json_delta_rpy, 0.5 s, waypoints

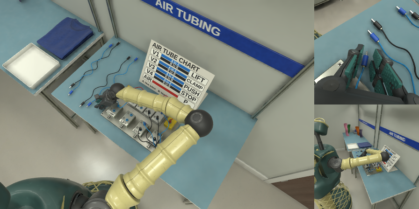R 651 -96 37, 4 62 -79, 100 -7 0, 24. Base. Camera 90 -446 1191, 43 0 -90, -1 -100 0

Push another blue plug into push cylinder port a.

{"arm": {"position": {"x": -0.5, "y": -0.5, "z": -9.1}, "rotation": {"roll": 0.1, "pitch": -0.1, "yaw": -0.2}, "grip": 0.19}}
